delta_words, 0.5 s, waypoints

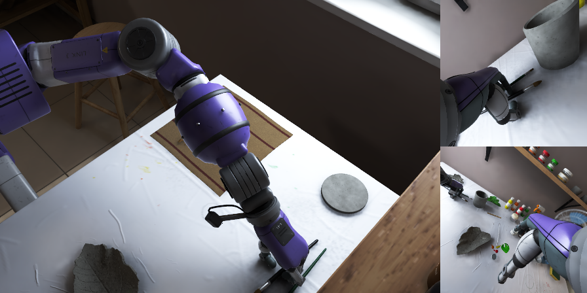R -357 526 296, 0 100 0, 63 0 -77, 96, tips 15 -12 123, 21 106 124, 4 106 125, -13 107 122. L 117 806 331, 4 100 -3, -72 6 69, 7, tips 17 -32 106, 18 -64 108, 7 -43 74, -10 -40 66. Base. Camera 1552, 0 78 62, 100 0 0

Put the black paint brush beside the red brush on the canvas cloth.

R right 0 L left 2 down 2 away 2 tipaway 0 close 3t501499499i501505498m500500497r500500497
